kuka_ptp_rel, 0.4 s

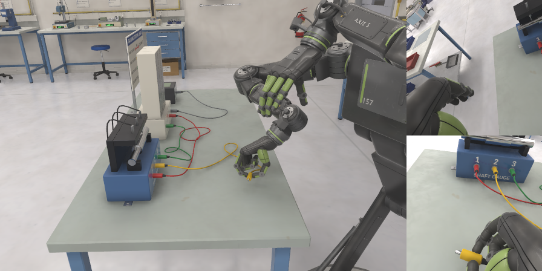R joints 72 43 -99 131 22 -93 145, 438 -132 921, 32 34 -89, 72 -70 -1, 2, tips 17 34 106, 18 57 108, 7 45 63, -10 42 56, -22 42 51. L joints 109 16 -76 108 76 -103 88, 427 -11 1188, 0 0 -100, -100 0 0, 96, tips 15 12 123, 21 -106 124, 4 -106 125, -13 -107 122, -28 -104 102. Torso joints 455. Base. Camera 885 579 1446, -36 -84 -41, -91 40 -3

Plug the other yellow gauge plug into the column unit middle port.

R: PTP_REL {A1 -0.17, A2 14.14, A3 0.82, A4 1.70, A5 1.15, A6 2.97, A7 2.66}
R: GRIP(0.0)
L: PTP_REL {A1 -0.01, A2 0.01, A3 -0.01, A4 -0.05, A5 -0.01, A6 0.02, A7 -0.05}
